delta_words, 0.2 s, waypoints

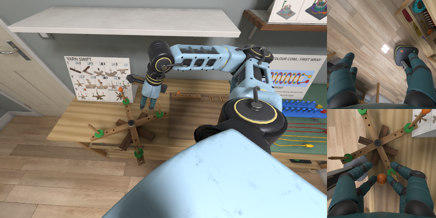R -72 380 303, -29 96 2, 6 0 100, 36, tips 19 -26 131, 19 26 131, -19 19 133, -19 -18 133. L -636 299 -134, 0 100 0, 75 0 67, 112, tips 19 66 131, 19 -66 131, -19 -66 131, -19 66 131. Base. Head -42 55. Camera 642, 0 82 58, 100 0 0

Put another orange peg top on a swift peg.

R left 66 up 11 near 23 ccw 4 close 1t500500500i500500500m500489497r500511497 L right 0 B500500500 E500500
